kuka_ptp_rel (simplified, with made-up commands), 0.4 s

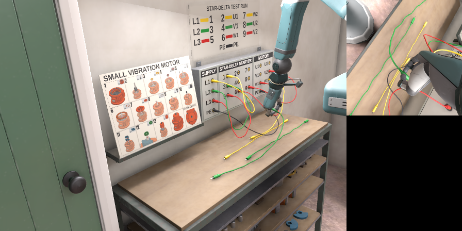R joints 14 42 126 -6 -94, 462 -136 1013, 13 -65 -75, 32 74 -59, 0, tips 18 37 106, 19 59 108, 6 45 63. Torso joints 870. Camera -183 1025 1472, 72 -61 -33, -66 -74 -9

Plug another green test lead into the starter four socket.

PTP_REL {A1 -0.30, A2 -4.54, A3 -12.80, A4 21.24, A5 -11.60}
SET_thumb({thumb_x 0.9, thumb_y 1.6, thumb_z -0.8})
